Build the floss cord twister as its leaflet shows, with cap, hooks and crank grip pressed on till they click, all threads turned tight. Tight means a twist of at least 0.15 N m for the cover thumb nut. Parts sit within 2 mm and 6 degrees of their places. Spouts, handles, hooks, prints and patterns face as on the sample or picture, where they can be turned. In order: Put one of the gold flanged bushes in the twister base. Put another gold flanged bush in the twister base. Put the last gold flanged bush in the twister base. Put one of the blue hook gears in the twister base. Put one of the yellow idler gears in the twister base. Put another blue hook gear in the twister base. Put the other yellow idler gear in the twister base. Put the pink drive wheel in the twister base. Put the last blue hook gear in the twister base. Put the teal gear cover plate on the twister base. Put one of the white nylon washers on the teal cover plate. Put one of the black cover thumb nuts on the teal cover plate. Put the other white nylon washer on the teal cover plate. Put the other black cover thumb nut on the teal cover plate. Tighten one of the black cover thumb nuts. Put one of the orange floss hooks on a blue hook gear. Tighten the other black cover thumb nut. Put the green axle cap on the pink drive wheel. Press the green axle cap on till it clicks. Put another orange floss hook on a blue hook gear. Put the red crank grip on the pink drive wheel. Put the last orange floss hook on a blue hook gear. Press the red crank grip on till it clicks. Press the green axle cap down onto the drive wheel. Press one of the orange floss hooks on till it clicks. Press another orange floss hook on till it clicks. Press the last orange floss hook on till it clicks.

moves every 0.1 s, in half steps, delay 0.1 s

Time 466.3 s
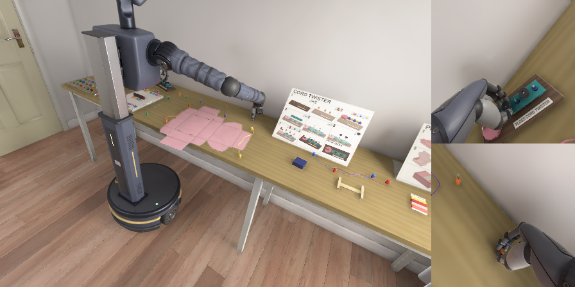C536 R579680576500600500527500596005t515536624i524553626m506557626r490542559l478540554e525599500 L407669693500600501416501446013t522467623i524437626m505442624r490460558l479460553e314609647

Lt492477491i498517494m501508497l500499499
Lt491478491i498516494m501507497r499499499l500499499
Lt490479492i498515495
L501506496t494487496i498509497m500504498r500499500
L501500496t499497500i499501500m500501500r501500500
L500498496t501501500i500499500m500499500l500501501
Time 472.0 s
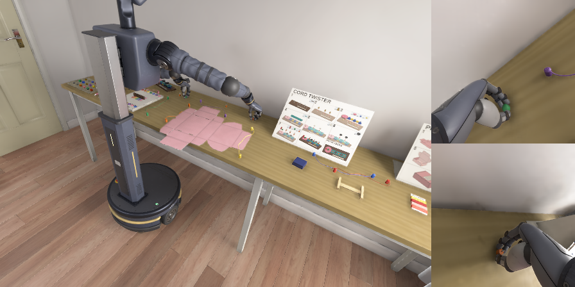C536 R580680576500600500597500523008t515533625i524555626m506555626r490540566l479539560e526599502 L458680644500600500447500415010t515467624i524442626m506441625r490460562l479461557e365636638

R500492500t501507498 L500496500
R497482501r500500497 L500490500r500499498l500499498
R491464507501496498500m500498499r500501498l500501498 L500480500
R475452516500494500500r500501498 L497474501
R444446535500490500500e506474496 L494466504
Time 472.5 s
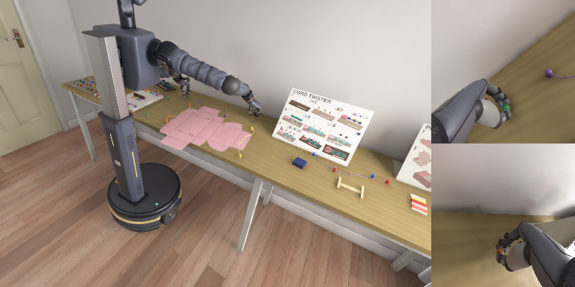C536 R577673577500600500597500525006t514534624i525555627m506556625r490541562l479540556e526596500 L458676644500600500447500415010t515467624i524442626m506441625r490459559l478460554e365635638

R414448553500488500500e505488504 L488460510
R397456564500486500500r500501499l500500499e504500512 L473454522
R392464567500486500500t501507499i498495498 L460452532498500499500
R393468569500486500500r500501498 L451454539e451474529
R391474570499486502500t502507498l500501499 L446462542e445472528
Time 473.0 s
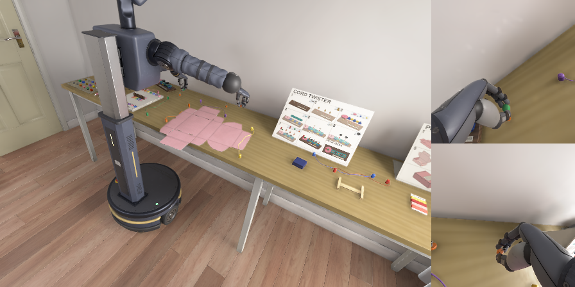C536 R552662593501600500593499536006t514534625i524554626m506556625r490542560l478540555e527597504 L450665650500600500447500415010t515467624i524442626m506441625r490459559l478460554e358630644

R391478570499486502500 L445466544
R389480568500486500500 L443470545
R391478568500486500500 L442472547
R391478568500486500500 L442472547
R391478570500486500500e487534591 L443472543
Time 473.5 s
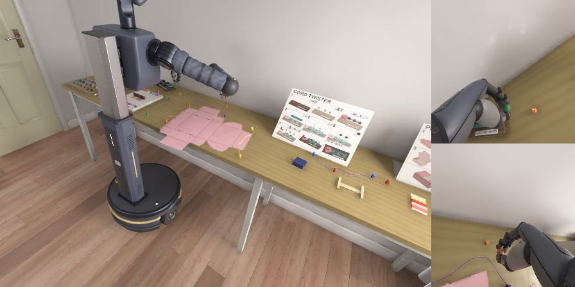C536 R522656611501600500588499548006t514534624i524555626m506556625r490542559l478541554e526607522 L435656662500600500447500415010t515467624i524442626m506441625r490459559l478460554e342624648

R391478568500488500500e483530598 L446474542
R400478563500490500500e477526596 L454478536
R409480556499492502500e474522588 L464482529
R437486538499494502500 L476486519
R464492521 L485490512
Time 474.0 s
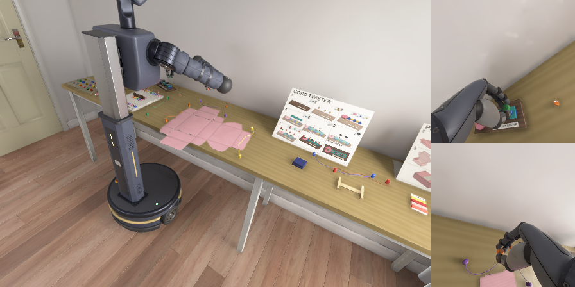C536 R497651626500600500583500555006t514534624i524555626m506556625r490542559l478541554e520613545 L423651671500600499447500415010t515467624i524442626m506441625r490459559l478460554e330618649

R486496510500498500500
hold
hold
Lt502494499r500499499
B499500501
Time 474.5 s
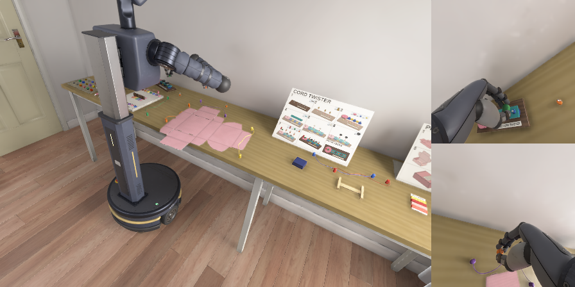C536 R496650628500600500583500556006t514534624i524555626m506556625r490542559l478541554e519614547 L423650671500600499447500415011t515467624i524442626m506441625r490459559l478460554e330617650

B493500506
R501500498 B481500516
B466499528
R492494493 L491494495 B454498539
B445498546
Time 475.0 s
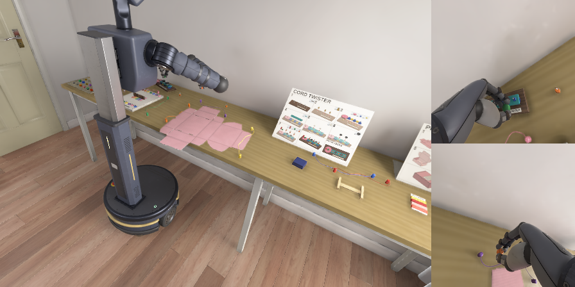C536 R483651624500600499578500562006t514534624i524555626m506556625r490542559l478541554e512614545 L407651663500600499454499411011t516467625i524442626m506441625r490459559l478460554e315617633

R494496498 B439497549
L501500498 B437497551
B439497550
B444498545
B453498538
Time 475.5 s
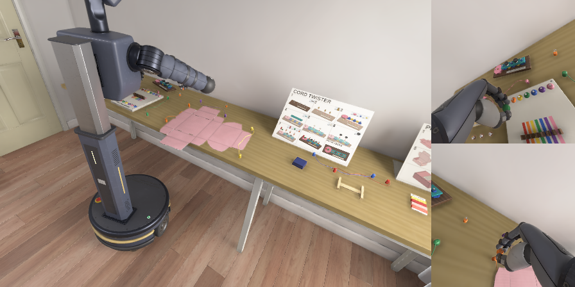C536 R451650610500600500566500575006t514534624i524555626m506556625r490542559l478541554e495614538 L369650633500600500471500404011t516467625i524442626m506441625r490459559l478460554e285617589

B464499530
R505504504 L505504504 B478499518
R507504505 L506504507500502500500 B492500507
B507500504
B522500509
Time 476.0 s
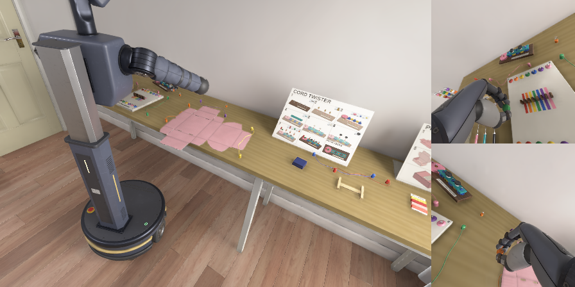C536 R442650605500600500561499579006t514534624i524555626m506556625r490542559l478541554e490614536 L359650623501600500476501403011t516467625i524442626m506441625r490459559l478460554e277617574

B536500517
L500504506 B547501525
R497504507 B555501529
Lt500493498 B561502530
B563502530
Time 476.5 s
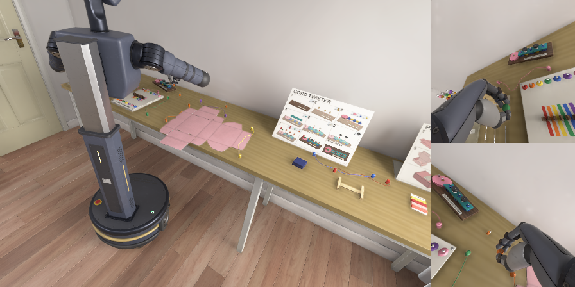C536 R436650636500600500554500584006t514534624i524555626m506556625r490542559l478541554e490614571 L352650647501600500484500401011t516467625i524442626m506441625r490459559l478460554e275617590

B561502529
L498500499 B556501525
B548501521
B537501517
R502496494 B524500512
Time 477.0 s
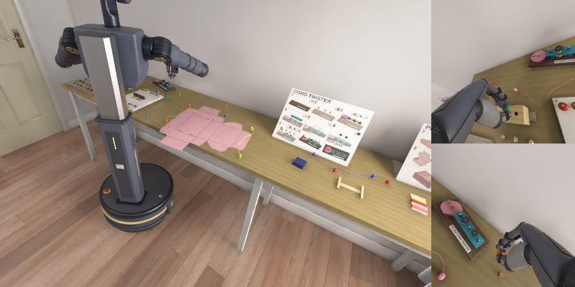C536 R427651669500600499546500589006t514534624i524555626m506556625r490542559l478541554e486614608 L342651673501600500493500400010t516467625i524442626m506441625r490459559l478460554e270617608

R501496492 L500496494
hold
hold
hold
hold
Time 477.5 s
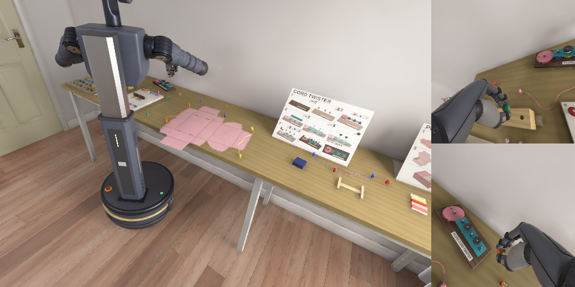C536 R426650670500600500545500589006t514534624i524555626m506556625r490542559l478541554e486614611 L341650673501600500494500400010t516467625i524442626m506441625r490459559l478460554e270617610

hold
hold
hold
R493500506500502500500
R482502519500506500500
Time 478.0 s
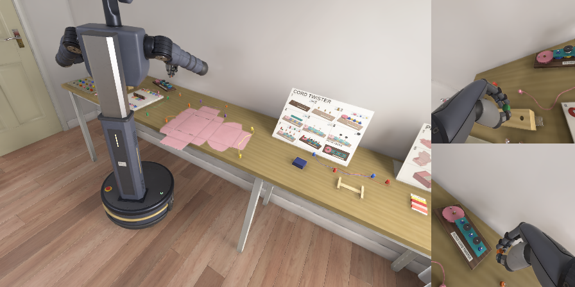C536 R426650671500600500546500589006t514534624i524555626m506556625r490542559l478541554e486614612 L342650674501600500494500400010t516467625i524442626m506441625r490459559l478460554e270617610

R463504542500518500500
R445508563500532500500
R428512580500542500500
R421518586500548500500
R430536579503546499500
